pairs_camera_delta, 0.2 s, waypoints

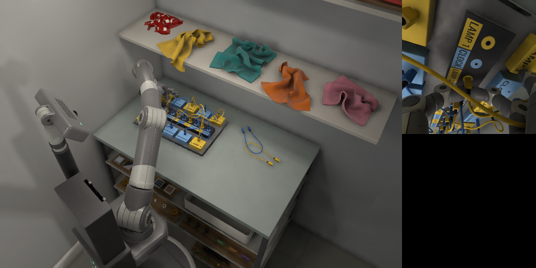R -184 -142 1903, 38 63 68, 21 -78 59, 5, tips 0 -16 158, 30 94 176, 0 12 160, -30 96 176. Base. Camera 1381, 0 -67 -74

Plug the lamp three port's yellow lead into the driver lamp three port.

position x=+0 y=+1 z=+1 rotation rx=-0.6 ry=+0.1 rz=+0.2 grip=-5 thumb thumb_x=+0 thumb_y=+21 thumb_z=-13 index index_x=+0 index_y=+0 index_z=+0 middle middle_x=+0 middle_y=-32 middle_z=-23 ring ring_x=+0 ring_y=+0 ring_z=+0 | base forward=+0 left=+0 turn_left=+0.0
